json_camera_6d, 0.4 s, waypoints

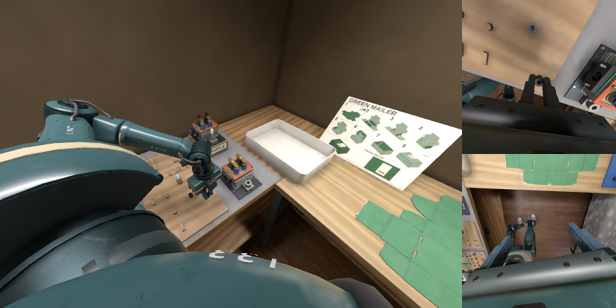R 452 71 53, 0 74 67, 79 41 -46, 110. L -89 154 591, 0 74 67, 69 -48 54, 16. Base. Head 38 42. Camera 581, 0 -74 -67
{"right": {"position": [0.452, 0.071, 0.053], "rotation": [0.618, -0.527, 0.584, 0.787, 0.413, -0.459], "gripper": 0.110}, "left": {"position": [-0.089, 0.154, 0.591], "rotation": [-0.722, -0.463, 0.514, 0.692, -0.483, 0.536], "gripper": 0.016}, "base": [0.000, 0.000, 0.000], "head": [0.664, 0.734]}

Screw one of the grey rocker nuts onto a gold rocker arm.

{"right": {"position": [0.453, 0.071, 0.053], "rotation": [0.618, -0.527, 0.584, 0.787, 0.414, -0.459], "gripper": 0.110}, "left": {"position": [0.000, 0.024, 0.621], "rotation": [-0.958, -0.191, 0.215, 0.287, -0.637, 0.715], "gripper": 0.009}, "base": [0.000, 0.000, 0.000], "head": [0.662, 0.733]}
